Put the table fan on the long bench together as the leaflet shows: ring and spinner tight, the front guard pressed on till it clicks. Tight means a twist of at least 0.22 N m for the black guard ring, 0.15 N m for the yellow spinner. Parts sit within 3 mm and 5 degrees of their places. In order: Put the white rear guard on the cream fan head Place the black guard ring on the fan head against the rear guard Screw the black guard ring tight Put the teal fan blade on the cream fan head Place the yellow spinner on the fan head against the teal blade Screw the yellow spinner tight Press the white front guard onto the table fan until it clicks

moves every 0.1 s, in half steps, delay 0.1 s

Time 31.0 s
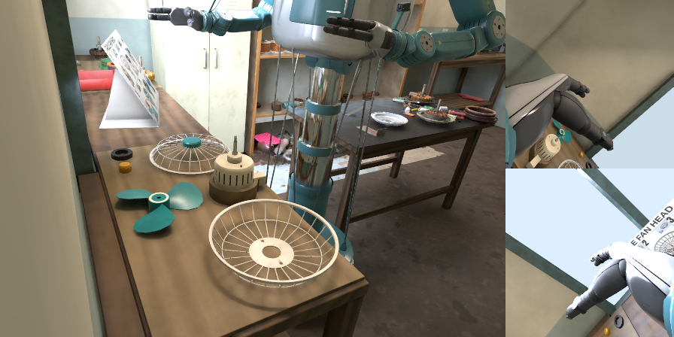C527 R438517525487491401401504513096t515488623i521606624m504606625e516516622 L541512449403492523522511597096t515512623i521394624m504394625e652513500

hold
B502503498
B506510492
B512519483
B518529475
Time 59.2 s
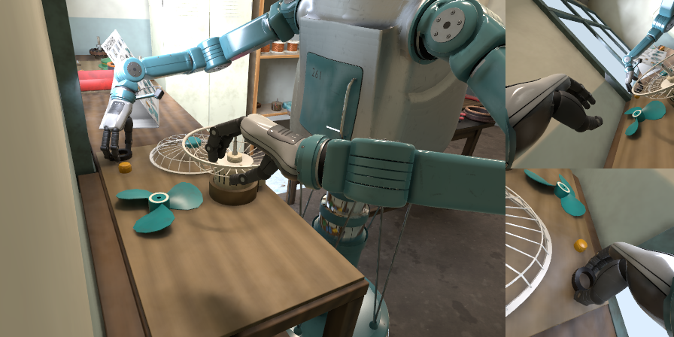C527 R414602465499600500479500402049t515513624i522577626m504576626e469546536 L493556365441572537561570462028t515475625i521432625m504431625e605542343

Rt501519498i499493499m500499499
Ri500492499m500496499
Rt501517497i500489498m500493498
hold
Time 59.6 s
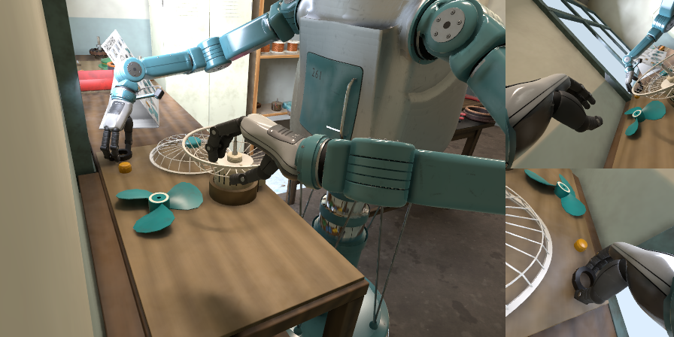C527 R414602465500600500479500402048t515515625i521578625m504578625e469546536 L493556366441572537561570462028t515475625i521432625m504431625e605542343

Ri499488498m500493499
hold
hold
R500498500
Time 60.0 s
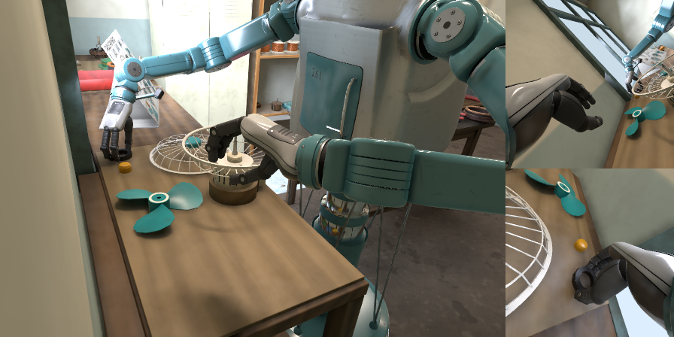C527 R414602465500600500479500402047t515515624i521578625m504577625e469546536 L493556365441572537561570462028t515475625i521432625m504431625e605542343

R500494500
R500484500
R500476500
R500476500
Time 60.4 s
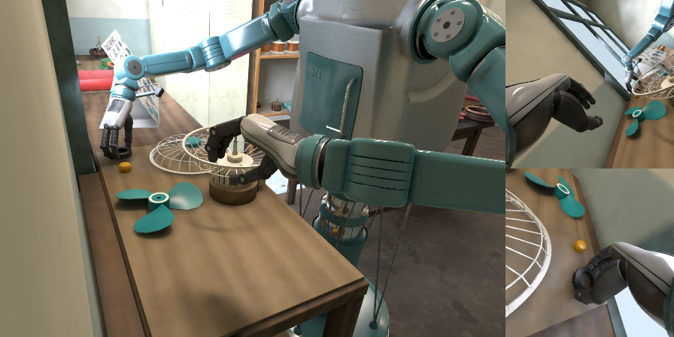C527 R414600465500600500479500402047t515515624i521578625m503577625e469545536 L493556365441572537561570462028t515475625i521432625m504431625e605542343

R500480500
R500488500
R500494500
hold
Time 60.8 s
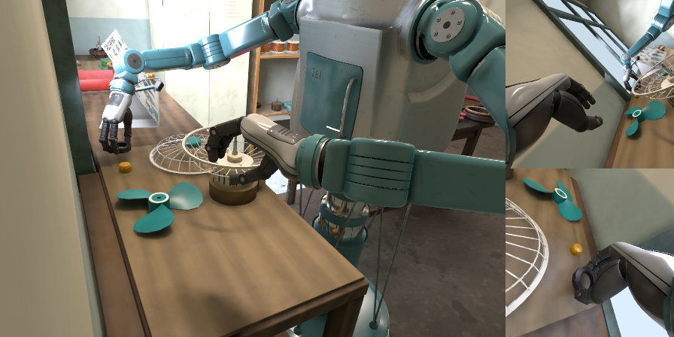C527 R414596465500600500479500402047t515515624i521578625m503577625e469544537 L493556365441572537561570462028t515475625i521432625m504431625e605542343

hold
Rt500517498i500489499m501494499
hold
R500496500
R500476500500492500500
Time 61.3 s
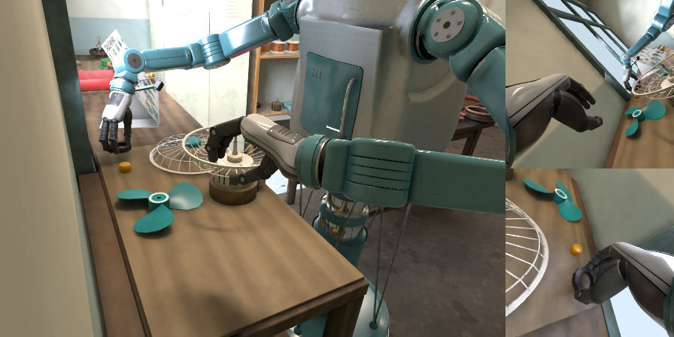C527 R414596465500600500479500402047t515515625i522578625m504578625e469544537 L493556365441572537561570462028t515475625i521432625m504431625e605542343

R500452500500482500500
R500426500500474500500
R502410500500466500500
R506404497500462502500
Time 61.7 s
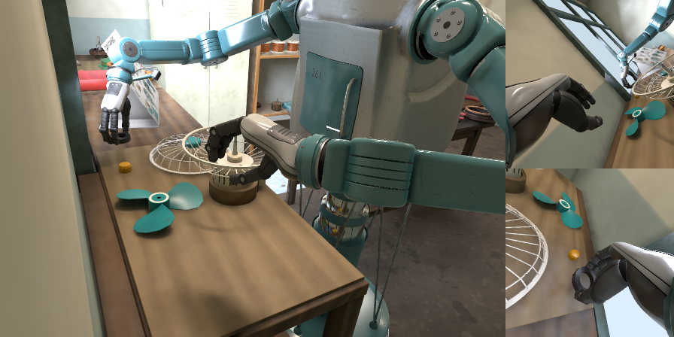C527 R414587465499600500490500400047t514515625i522578626m504578626e467540537 L493556366441572537561570462028t515475625i521432625m504431625e605542343

R515410493500462502500
R534422485500464500500
R550438476500464500500
R569460468502466500500e492486491
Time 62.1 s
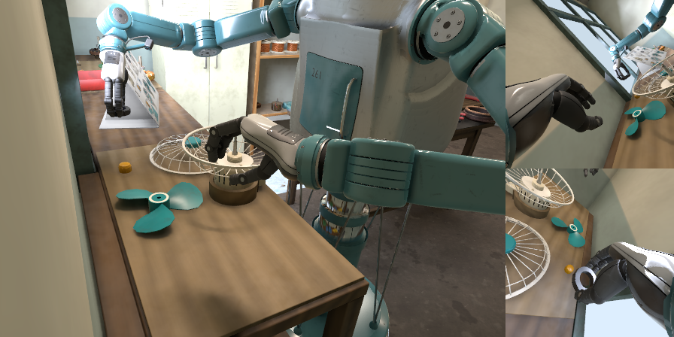C527 R418568463498600500518500402047t514515625i522578626m504578626e463533533 L493556365441572537561570462028t515475625i521432625m504431625e605542343

R584478461502468500500
R592490458500470498500
R594496457500472498500
R594502457500472498500
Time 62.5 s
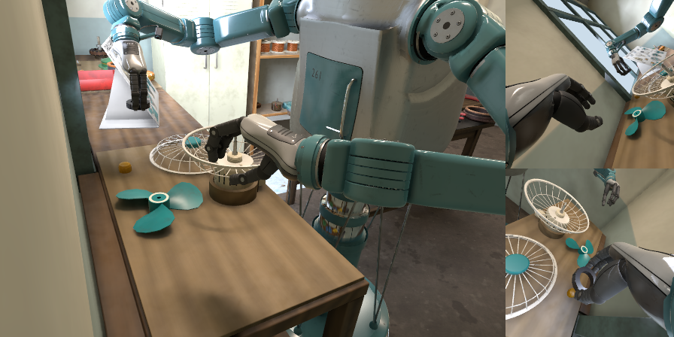C527 R434562455497600500540501408047t514515625i522577626m504578626e462532531 L493556366441572537561570462028t515475625i521432625m504431625e605542343

R594502457500474498500
R594500457500474498500
R594500457500474500500
R594500457500472500500
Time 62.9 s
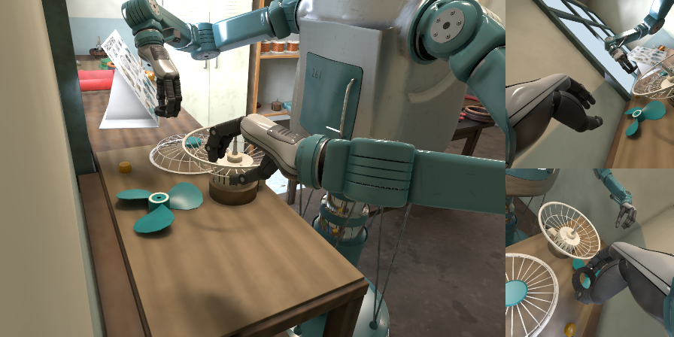C527 R454562446498600499557501418047t514515625i522577626m504578626e462536527 L493556366441572537561570462028t515475625i521432625m504431625e605542343

R594500457500472498500
R591500456500474498500
R592500458500474498500e502504445
R586500461500476500500
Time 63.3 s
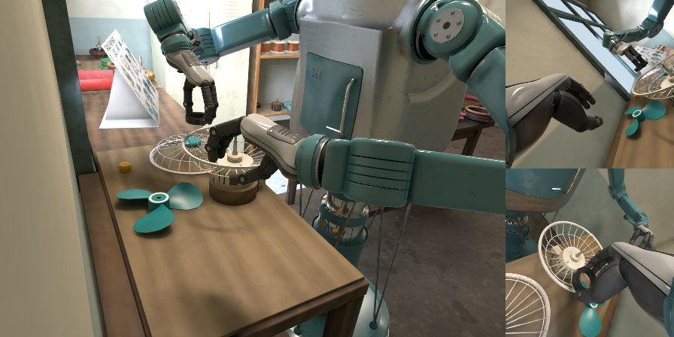C527 R473562436498600499572501431047t514515625i522577626m504578626e462538517 L493556366441572537561570462028t515475625i521432625m504431625e605542342

R579500464500478500500
R563500469500482498500
R549500478500480498500
R526500489498454500500
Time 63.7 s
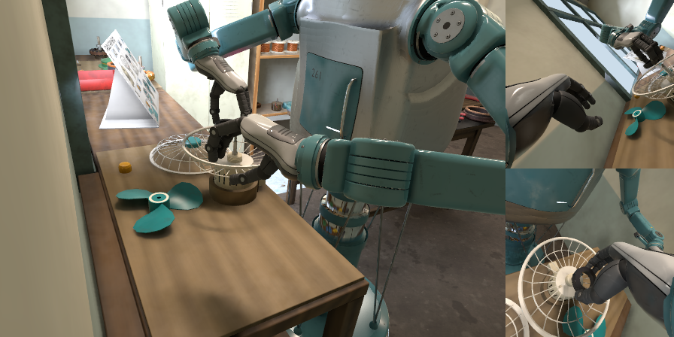C527 R490562428498600499583501444047t514515625i522577626m504578626e463539505 L493556365441572537561570462028t515475625i521432625m504431625e605542342

R507500497498426500500t502517497
R500498498500412498500
R498500500500408500500e505452432
R500500500500406500500e500426437
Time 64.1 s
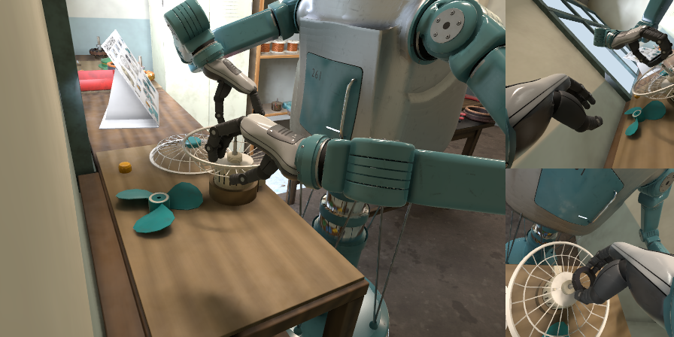C527 R493562427500600498599500487047t515515625i522578626m504578626e465537494 L493556365441572537561569462028t515475625i521432625m504431625e605542342

R498498500500408500500e502414438
R498500498500408500500e512414437
R498500498500408500500e521416439
R500498500500408500500e526420444
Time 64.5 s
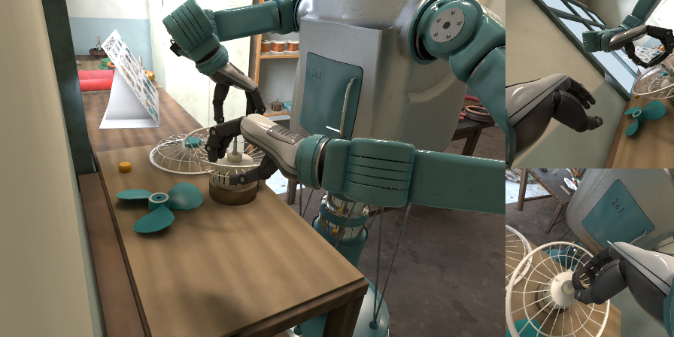C527 R493562427501600498585500552047t515515624i522578626m504578626e465520480 L493556365441572537561570462028t515475625i521432625m504431625e605542343

R500502500498414500500e527446452
R500518500498446500500
R500536500500480500500
R498548500
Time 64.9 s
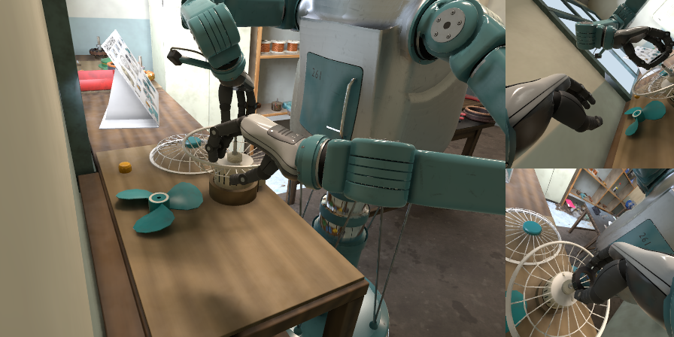C527 R493563427502600498544501590047t515515624i522578626m504578626e470510471 L493556365441572537561570462028t515475625i521432625m504431625e605542343

R500546498
R500536500
R500528500
R500516500
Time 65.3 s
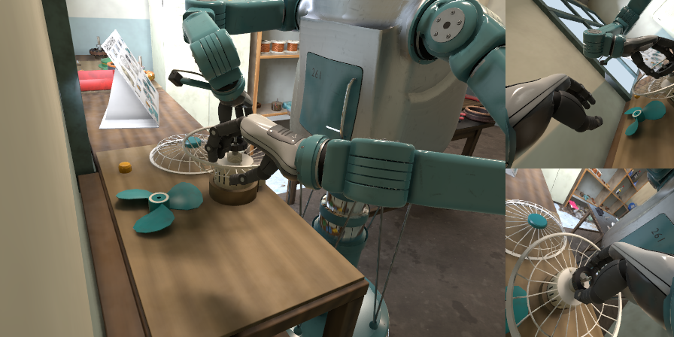C527 R493573427502600499543500590047t515515624i522578626m504578626e471515470 L493556365441572537561570462028t515475625i521432625m504431625e605542343

hold
R500502500
hold
hold
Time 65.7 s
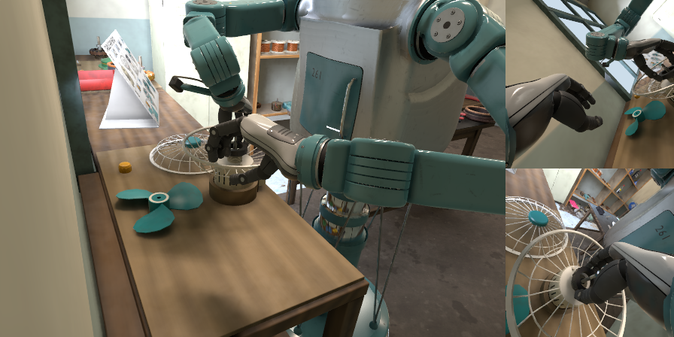C527 R493575427502600499543500590047t515515624i522578626m504578626e471517470 L493556365441572537561570462028t515475625i521432625m504431625e605542343

hold
R500502500500500502500
R500506500
R500510500500500502500e503496493
R500512500
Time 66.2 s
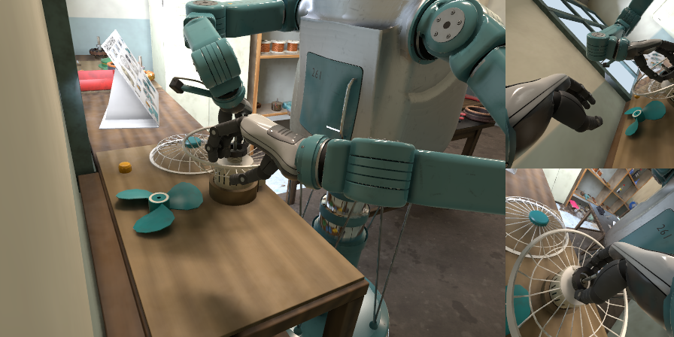C527 R493576427501600499543500590047t515515624i522578626m504578626e471517470 L493556365441572537561570462028t515475625i521432625m504431625e605542343

R500512500
R500512500
R500508500
R500506500
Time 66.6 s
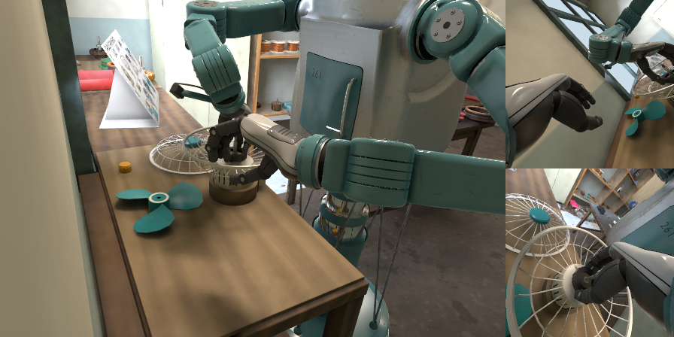C527 R493578427501600499543500590047t515515624i522578626m504578626e472517470 L493556366441572537561570462028t515475625i521432625m504431625e605542343

hold
hold
R500504500500542500500
R500504500500586500500t500516498i499490499m500494499
R500504500500606500500e461514563
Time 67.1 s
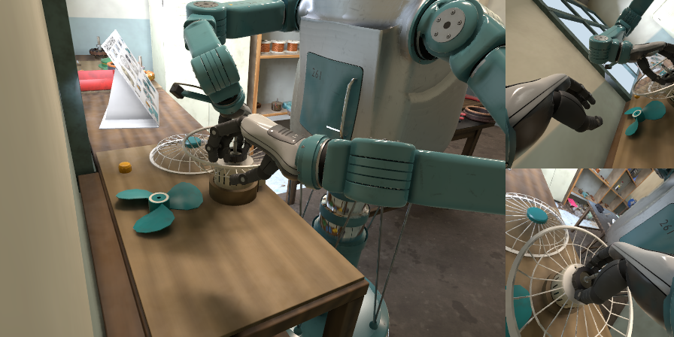C527 R493578427500600499553500585047t515515624i522578626m504578625e471518471 L493556365441572537561570462028t515475625i521432625m504431625e605542343

R500504500500608500500t500515498m500495499
R500504498500608500500e459508583
R500504498500608498500
R500504498500610498500t501514498e467500594 L500500500
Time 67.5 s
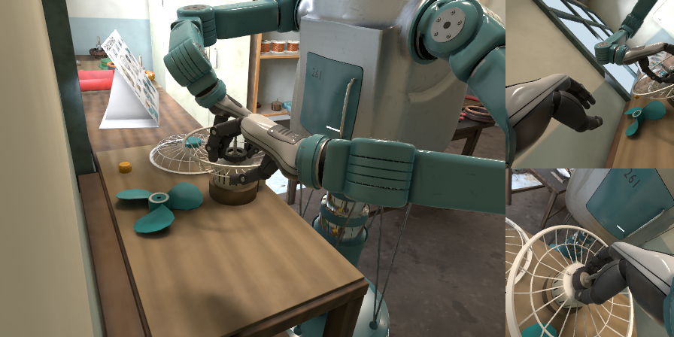C527 R493578427499600500597501525047t515515624i522578626m504578625e463520486 L493556366441572537561570462028t515475625i521432625m504431625e605542343

R500504498500610500500
R500504498500606500500
R498504498498602498500e485472572
R498504498498594500500
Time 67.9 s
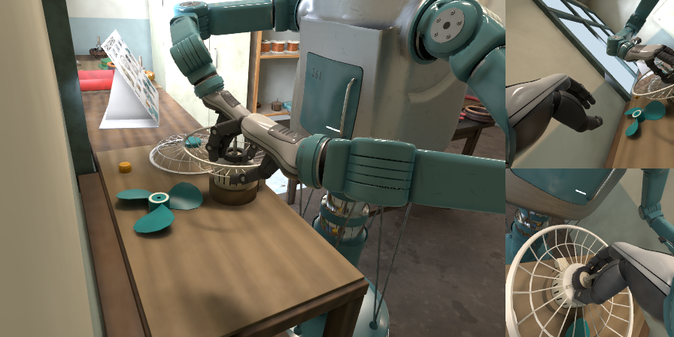C527 R493579427499600501587501450047t515515624i522578626m504578625e457519504 L493556366441572537561570462028t515475625i521432625m504431625e605542343

R500504500500584500500
R500504500500578498500e500512531
R500504500500580498500e503548526
R498504500500586500500
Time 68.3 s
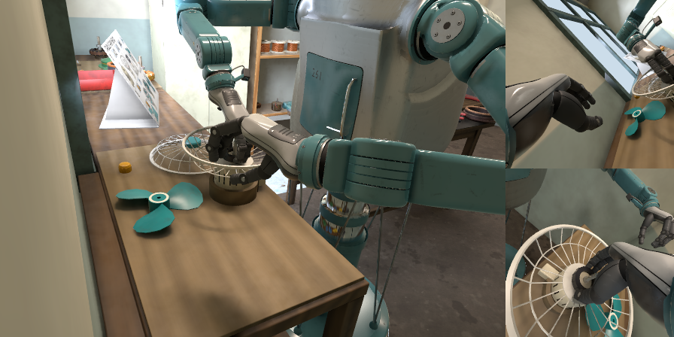C527 R493579427499600501541501409047t515515624i521577626m504577625e456514513 L493556365441572537561570462028t515475625i521432625m504431625e605542343

R498504498500594500500
R498504498498602500500
R498504498498606502500
R498504498500608502500e527550417
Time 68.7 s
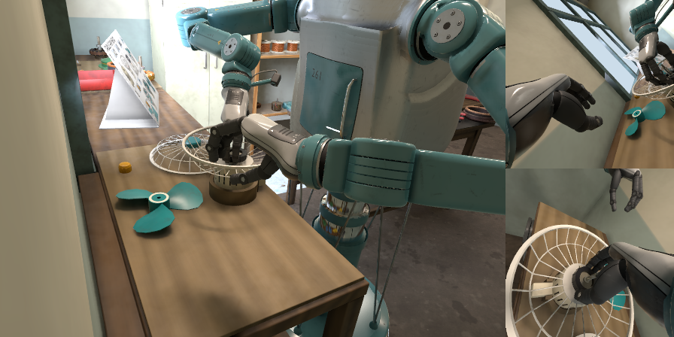C527 R493579427500600500477500403047t515515624i521577626m504578625e458525511 L493556366441572537561570462028t515475625i521432625m504431625e605542342

R498504498500610500500
R498504500500610500500e535522397
R498504500500608502500i499492498e532484392
R500504500502608502500e530440390
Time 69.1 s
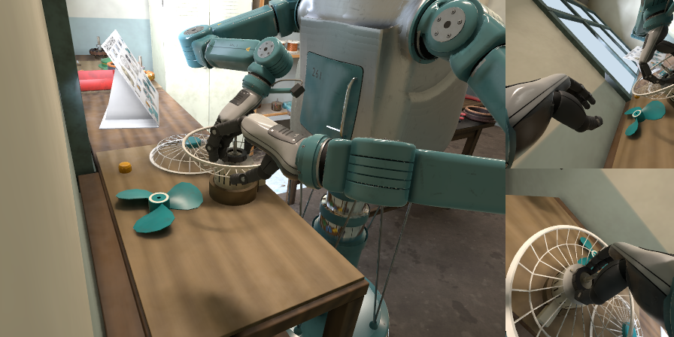C527 R493579426501600500415501447047t514514624i521577626m504577625e464534493 L493556366441572537561569462028t515475625i521432625m504431625e605542343

R500504500502608502500e532416400
R498502500502608502500e535422416
R498502500500582502500e528452446
R500502502500540502500
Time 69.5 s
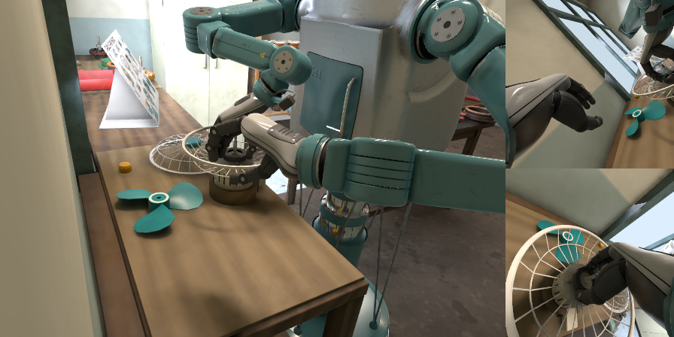C527 R493579426500600500402500522048t514515624i521577625m504577625e470520473 L493556366441572537561570462028t515475625i521432625m504431625e605542343

hold
R500502500
Rt501514498i500492499
R500500500500498500500t501507500i500496500m500498500
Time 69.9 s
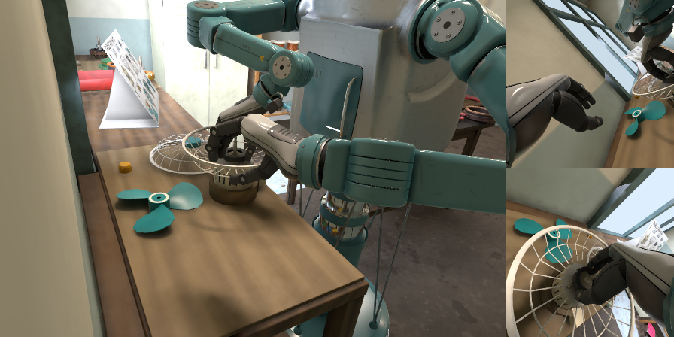C527 R493579426500600500408500538048t514515624i521577625m504577625e471518470 L493556366441572537561570462028t515475625i521432625m504431625e605542343

R500500500500492500500t500499500i499500500m500501500
R498498500500486500500i500501500
R498498500500478500500t500498500i500502500m500502500
R500498500500454500500t500498500i500502500m500502500e486462513
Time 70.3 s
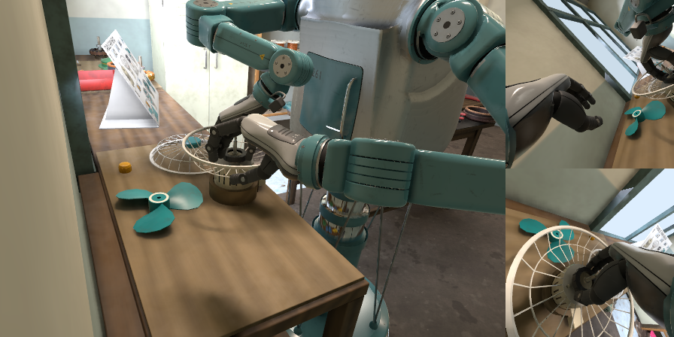C527 R493579426500600500405500531051t515513624i521579625m504579625e471517471 L493556366441572537561570462028t515475625i521432625m504431625e605542343

R500500500500418500500t499497500i500503500m500504500e477432527
R500498500500396500500t500496500i500505500m500506500
R502498502502388500500
R502500502500388498500i500503500
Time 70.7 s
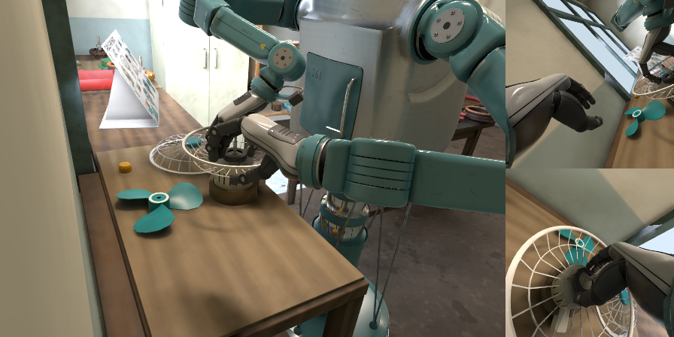C527 R493578426500600500404500472059t514509624i521583625m504584625e467506476 L493556366441572537561570462028t515475625i521432625m504431625e605542343

R500500502500388498500
R500500502500388498500e470460596
R500500500500386500500
R500498500500392498500e495448560
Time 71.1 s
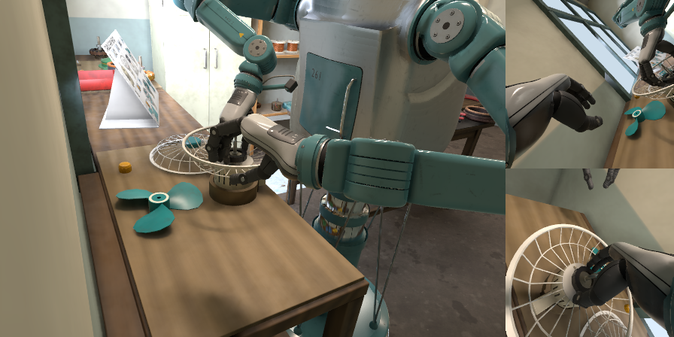C527 R493579427499600501455501411062t515508624i521585625m504585625e459499494 L493556366441572537561570462028t515475625i521432625m504431625e605542342

R500498500500400498500e512424520
R500498498500412498500
R497498496500434498500
R497498496498454498500
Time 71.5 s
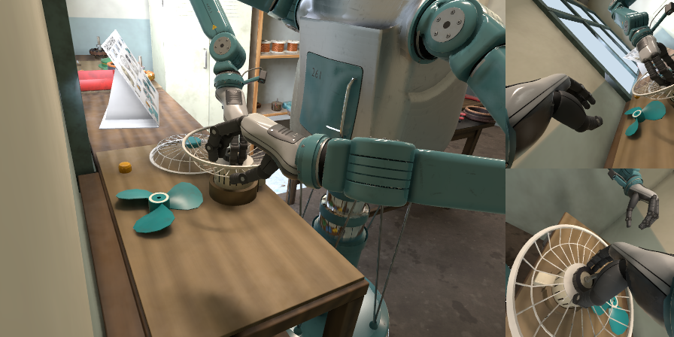C527 R493579427499600501523501403062t515508624i521585625m504585625e462485499 L493556366441572537561570462028t515475625i521432625m504431625e605542343

R498500498498462498500
R500500498500464498500e534468455
R500498498502464500500e521486470
R500500502502458500500
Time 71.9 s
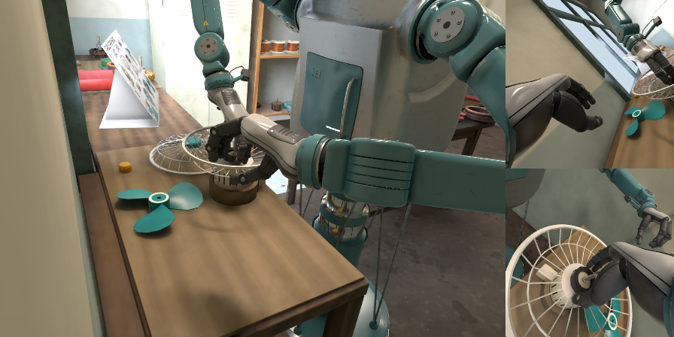C527 R493578426500600499550499413062t515508624i521585625m504585625e469474490 L493556366441572537561570462028t515475625i521432625m504431625e605542343

R500500502500432500500e507512472
R502502500500402500500e498534468
R500502500500390500500e486562468
R498502502502388500500e482576471 Le500500500
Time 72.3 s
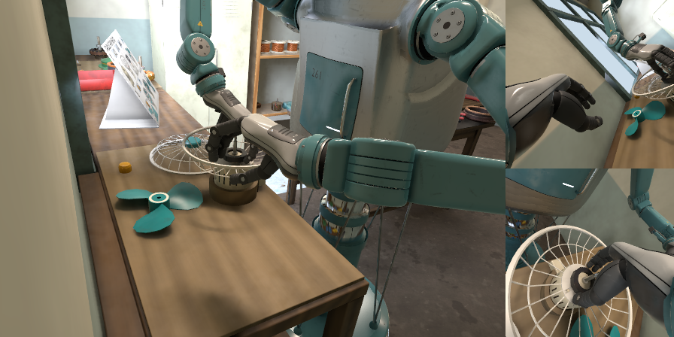C527 R493578426500600499588500453062t515508624i521585625m504585625e470477484 L493556366441572537561570462028t515475625i521432625m504431625e605542343

R498500502500388500500e488584468
R498500502500388502500e496590460
R500502500500388502500e511580453
R500502498500386500500e523572449
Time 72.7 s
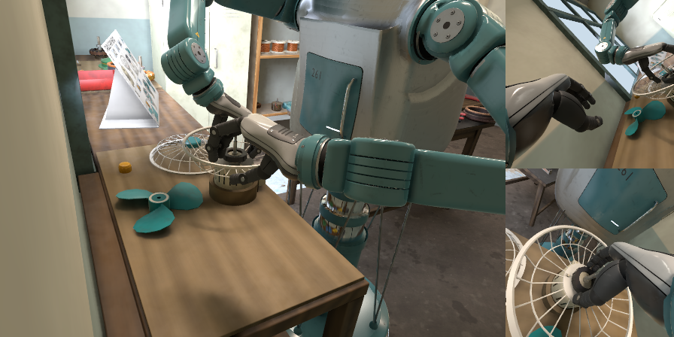C527 R493578427500600500595500532062t515508624i521585625m504585625e467494478 L493556366441572537561569462028t515475625i521432625m504431625e605542342

R502500498500386500500e527568452
R502500500500398500500e523560463
R502500500500438500500
R504500499500476500500
